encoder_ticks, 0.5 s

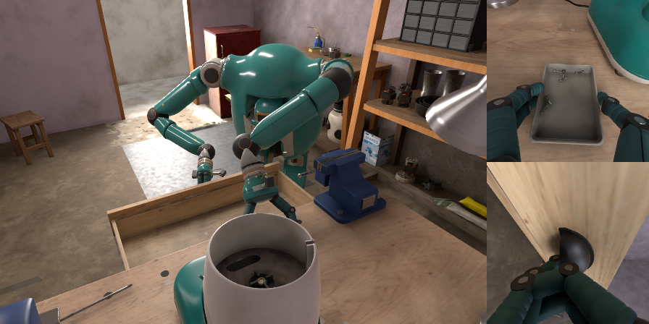R joints 26 60 -58 128 -47 -52 93, 436 -166 33, 91 29 -30, 28 9 96, 0, tips 0 5 136, 12 -31 60, -12 -31 59. L joints 123 33 -113 69 -113 72 20, 723 157 185, 59 46 -67, 62 -78 1, 82, tips 0 52 145, 12 -43 146, -12 -50 147. Torso joints 415. Camera 1330 284 737, -83 -27 -49, -30 95 -3
2348,2729,1390,3507,1508,1455,3109,0,0,5,136,12,-31,60,-12,-31,59,3446,2426,764,2828,759,2868,2279,82,0,52,145,12,-43,146,-12,-50,147,415

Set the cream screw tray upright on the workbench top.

2348,2731,1390,3510,1509,1455,3108,0,0,13,132,12,-2,27,-12,-2,25,3447,2427,765,2829,759,2867,2279,87,0,55,145,12,-47,146,-12,-52,147,415
